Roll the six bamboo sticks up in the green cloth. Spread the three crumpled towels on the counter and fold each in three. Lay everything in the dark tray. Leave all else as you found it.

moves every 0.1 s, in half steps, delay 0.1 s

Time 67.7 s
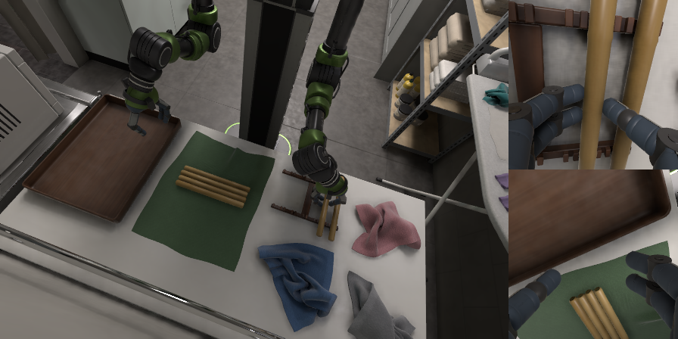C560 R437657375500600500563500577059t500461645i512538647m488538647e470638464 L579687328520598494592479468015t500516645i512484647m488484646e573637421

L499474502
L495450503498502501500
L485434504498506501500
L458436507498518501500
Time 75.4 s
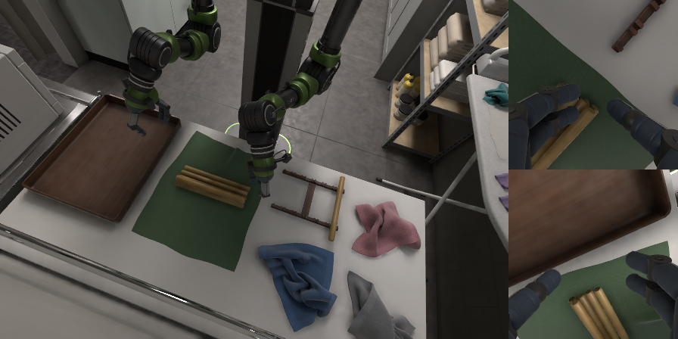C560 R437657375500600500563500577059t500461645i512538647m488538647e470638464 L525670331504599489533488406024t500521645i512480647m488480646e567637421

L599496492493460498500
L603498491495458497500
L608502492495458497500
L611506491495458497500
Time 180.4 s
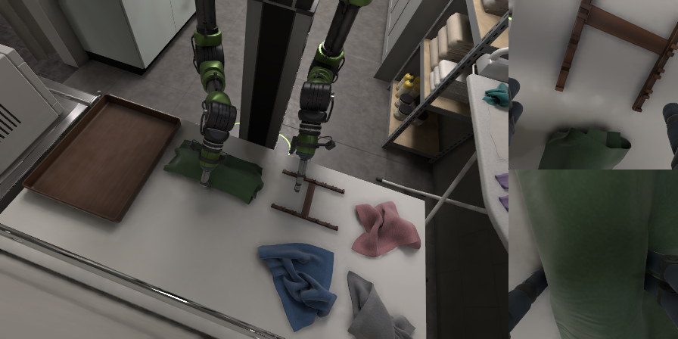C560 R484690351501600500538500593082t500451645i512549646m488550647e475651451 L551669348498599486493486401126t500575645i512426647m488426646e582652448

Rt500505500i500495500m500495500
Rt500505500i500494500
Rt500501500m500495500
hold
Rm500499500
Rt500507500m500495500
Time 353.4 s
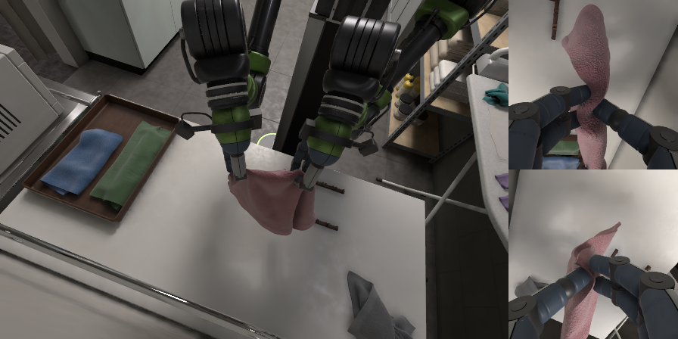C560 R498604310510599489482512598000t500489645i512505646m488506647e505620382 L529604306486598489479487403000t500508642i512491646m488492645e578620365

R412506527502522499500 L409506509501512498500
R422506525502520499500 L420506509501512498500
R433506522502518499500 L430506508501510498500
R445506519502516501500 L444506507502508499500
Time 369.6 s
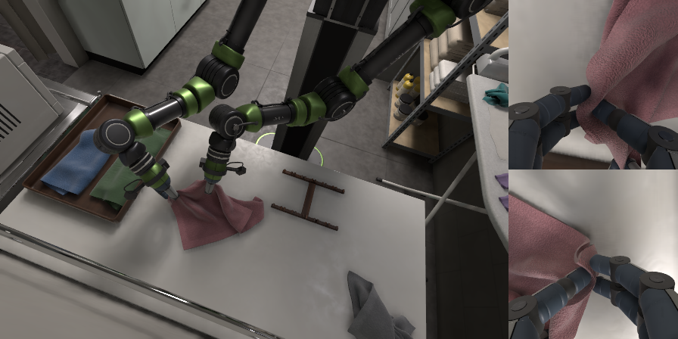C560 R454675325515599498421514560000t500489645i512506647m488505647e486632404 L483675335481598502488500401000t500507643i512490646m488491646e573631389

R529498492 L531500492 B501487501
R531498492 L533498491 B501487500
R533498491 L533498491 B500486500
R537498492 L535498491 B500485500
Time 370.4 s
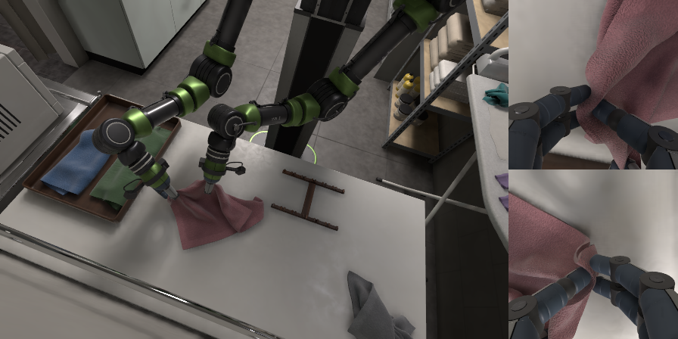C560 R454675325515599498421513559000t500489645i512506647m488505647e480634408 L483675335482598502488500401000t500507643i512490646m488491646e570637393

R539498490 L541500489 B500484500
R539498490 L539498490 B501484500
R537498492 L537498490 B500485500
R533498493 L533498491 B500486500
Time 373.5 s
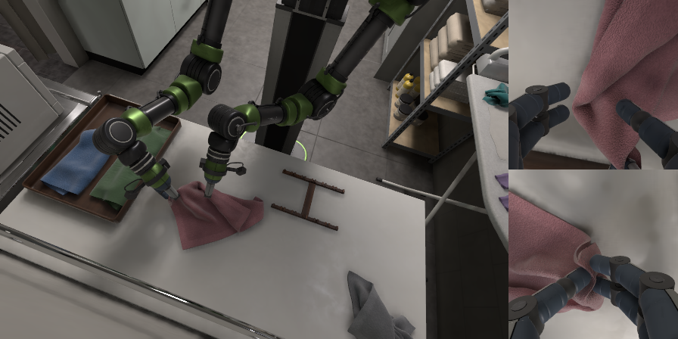C560 R454675325515599497421514560000t500489645i512506647m488505647e473637412 L483675335482598503488500401042t500530645i512471647m488471647e565642398

hold
L502494501
L502488501
L506474499500502498500
L507460494499506496500
L511458479499510494500
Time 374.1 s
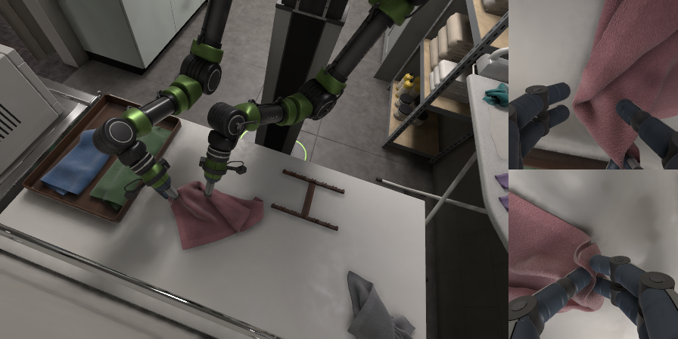C560 R454675325515599497421514560000t500489645i512506647m488505647e473637412 L484672334483598502487500401042t500530645i512471647m488471647e565641397

L513464462496516493500
L515478447496520491500
L513486437493520489500
L507494432493520489500
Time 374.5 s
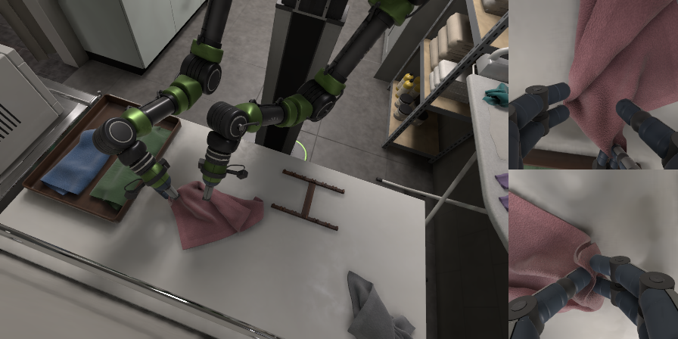C560 R454675325515599497421514560000t500489645i512506647m488505647e473637412 L486667326488599502476499403042t500530645i512471647m488471647e562638392

L500496430492520492500
L493504432492520492500
L485512436492520492500
L483520442492520494500
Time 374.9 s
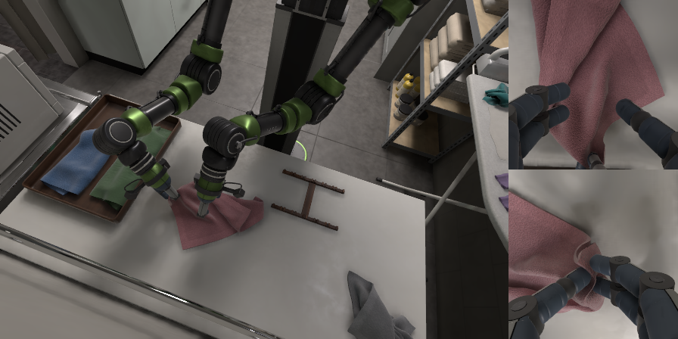C560 R454675325515599497421514560000t500489645i512506647m488505647e473637412 L484668312495600498463496407042t500530645i512471647m488471647e559633386

L483528449495520495500
L487530458495516497500
L489526466495512497500
L494520475498508499500
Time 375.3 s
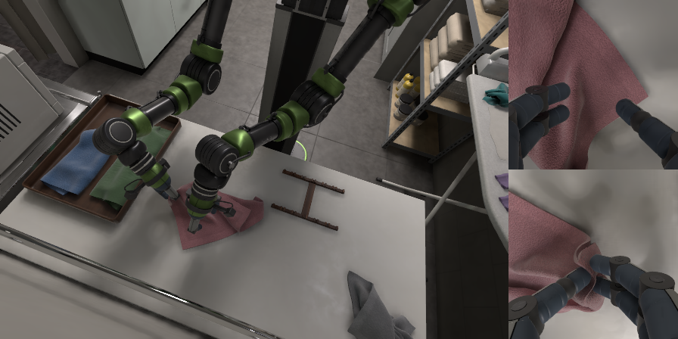C560 R454675325515599497421514560000t500489645i512506647m488505647e473637412 L482673305497600496454495411042t500530645i512471647m488471647e556629381

L497514482498506499500
hold
hold
hold
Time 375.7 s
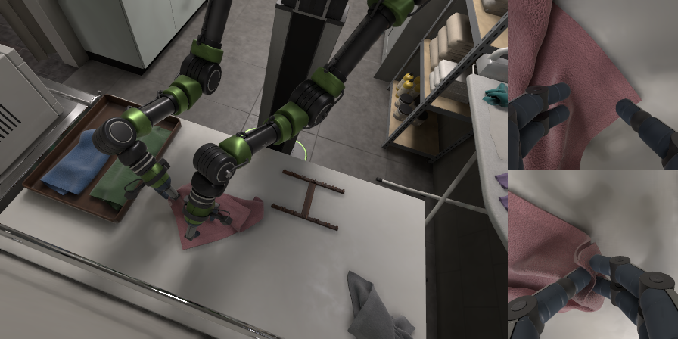C560 R454675325515599497421514560000t500489645i512506647m488505647e473637412 L481675302498600495452495412042t500530645i512471647m488471647e555627379

L502500501
L498502500500502500500
L495506497
L488512495502504500500
L483520492504506499500
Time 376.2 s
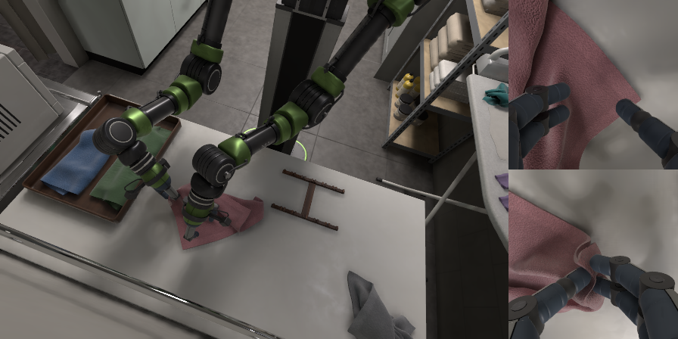C560 R454675325515599497421514560000t500489645i512506647m488505647e473637412 L480676302498600496451495413042t500530645i512471647m488471647e554626378

L477526491506508499500
L475532490505508497500
L477534490503506497500
L481534490503506497500
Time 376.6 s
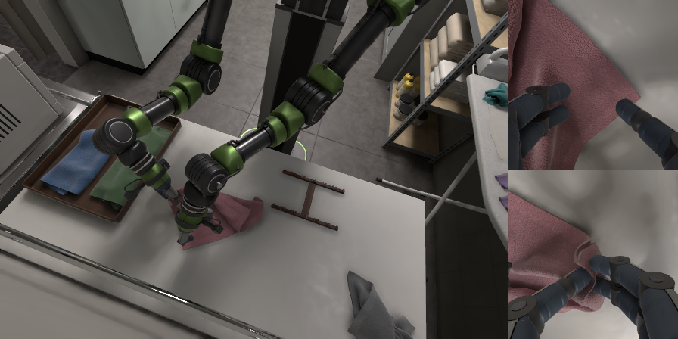C560 R454675325515599497421514560000t500489645i512506647m488505647e473637412 L475682300500600499447499415042t500530645i512471647m488471647e549619374

L486532493
L490528494502504500500
L495524497502504500500
L498518499
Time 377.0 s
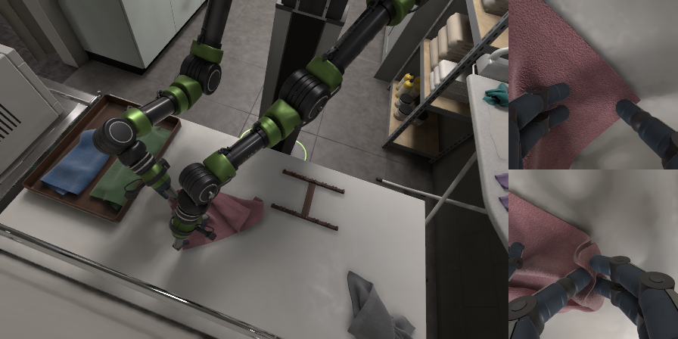C560 R454675325515599497421514560000t500489645i512506647m488505647e473637412 L472688298501600501444501417042t500530645i512471647m488471647e544611370

L500512500
hold
hold
L505500505
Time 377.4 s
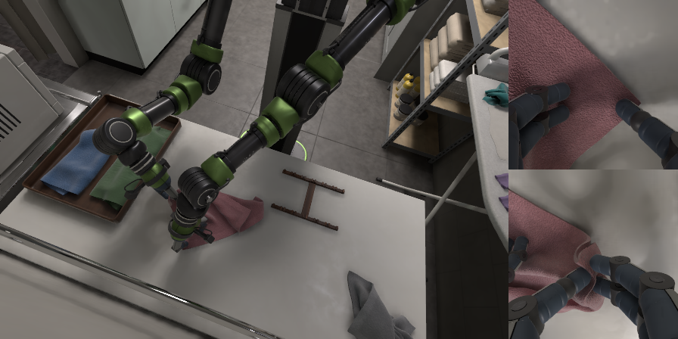C560 R454675325515599497421514560000t500489645i512506647m488505647e473637412 L472689298501600501444501417042t500530645i512471647m488471647e542607368

Lt500501500i500501500
hold
hold
L505500503502500500500
L505502503504500499500
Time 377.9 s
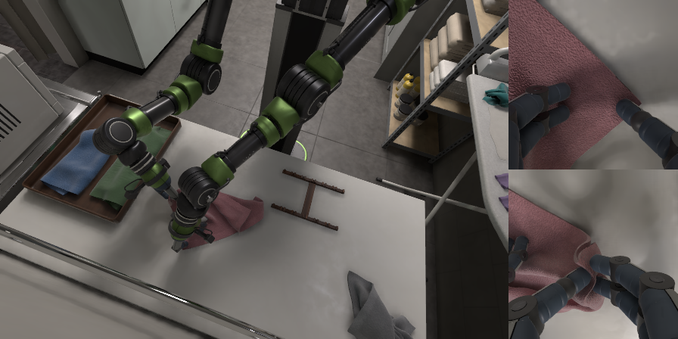C560 R454675325515599497421514560000t500489645i512506647m488505647e473637412 L472690298501600501444501417042t500530645i512471647m488471647e542606368

hold
Lm500501500
hold
Lt500501501
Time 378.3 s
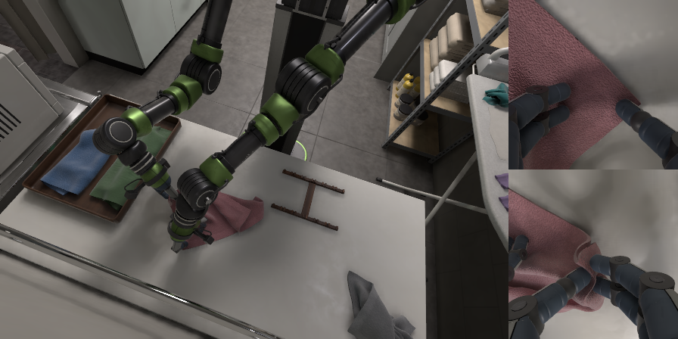C560 R454675325515599497421514560000t500489645i512506647m488505647e473637412 L472690298501600502444503417041t500529645i512471647m488471647e540601366

hold
Lt500497501i500504500m500504500
Lt500495500i500505500m500505500
Lt500495500i500505500
Lt500494500i500505500m500505500
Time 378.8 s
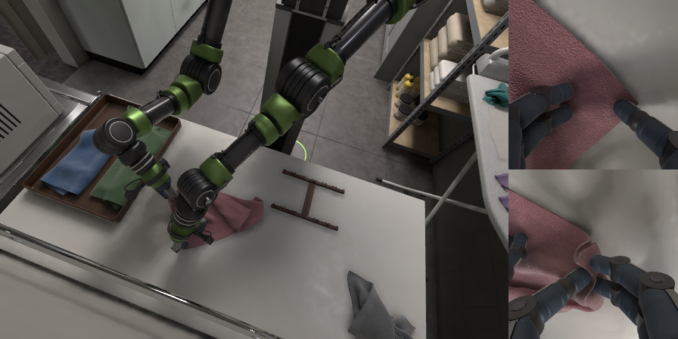C560 R454675325515599497421514560000t500489645i512506647m488505647e473637412 L472690298501600502444503417033t500525645i512475647m488475646e540601366

Lt500495500i500505500m500505500
Lt500495500i500505500m500505500
Lt500495500i500505500m500505500
Lt500495500i500505500m500505500
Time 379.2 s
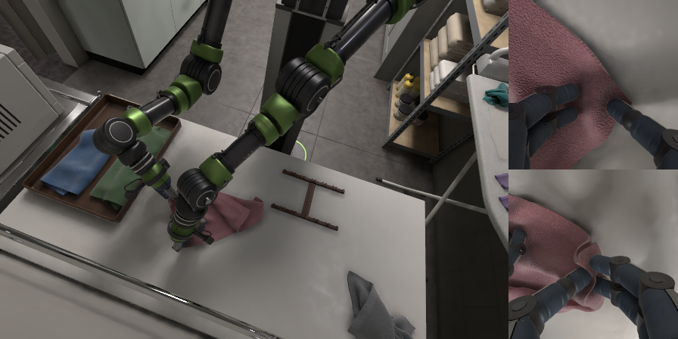C560 R454675325515599497421514560000t500489645i512506647m488505647e473637412 L472690298501600502444503417022t500519645i512480647m488480646e540601366

Lt500495500i500505500m500505500
Lt500495500i500505500m500505500
Lt500495500i500505500m500505500
Lt500496500i500505500m500505500
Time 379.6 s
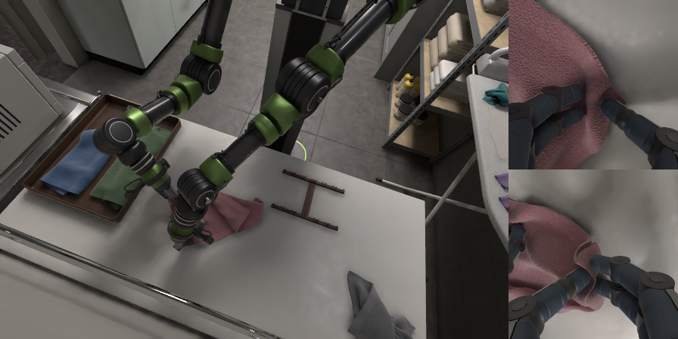C560 R454675325515599497421514560000t500489645i512506647m488505647e473637412 L472690298501600503444503417012t500514645i512484647m488485646e540601366

Lt500496500i500505500m500505500
Lt500496500i500505500m500505500
Lt500496500i500505500m500505500
Lt500495500i500505500m500505500
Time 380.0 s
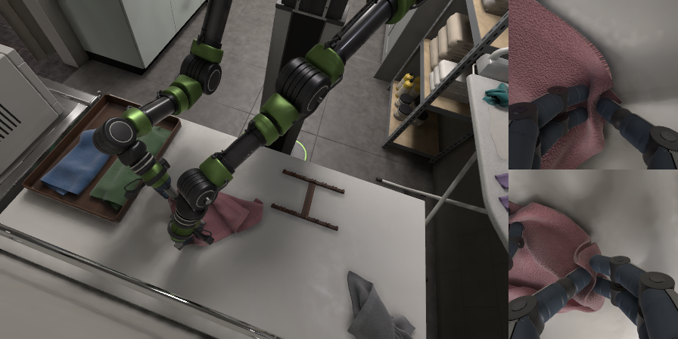C560 R454675325515599497421514560000t500489645i512506647m488505647e473637412 L472690298501600503444503417005t500511646i512489647m488490647e540601366

Lt500495500i500506500m500505500
Lt500499499i500507499m500506499
Li500502499m500507499
Lt500494498i500505498m500505498
Lt500487495i500509496m500508496
Lt500482492i500513494m500511494
Lt500481491i500514494m500513494
hold
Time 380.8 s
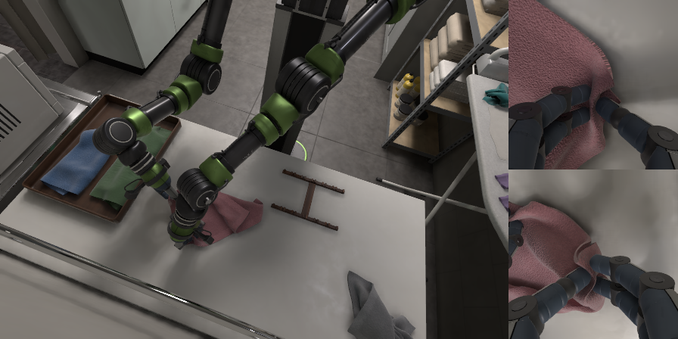C560 R454675325515599497421514560000t500489645i512506647m488505647e473637412 L472690298501600503444503417002t500510646i512490647m488491647e540601366

hold
R502496501 L508496506
R502492501 L510488508498498500500
R503486503 L515474511498496500500
R505478503499500502500 L519458511497494503500
R505470505 L524442514497492503500
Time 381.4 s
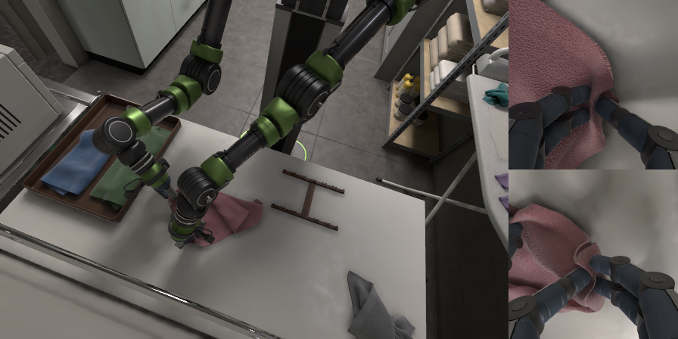C560 R454674325515599497421514560000t500489645i512506647m488505647e473637412 L473687298501600502445502416002t500510646i512490647m488491647e545612371

R506464507 L527438518495490503500
R506460507498500500500 L530436519494488501500
R506458507498502500500 L532438521496488501500
R506456509498504499500 L536438520496488501500
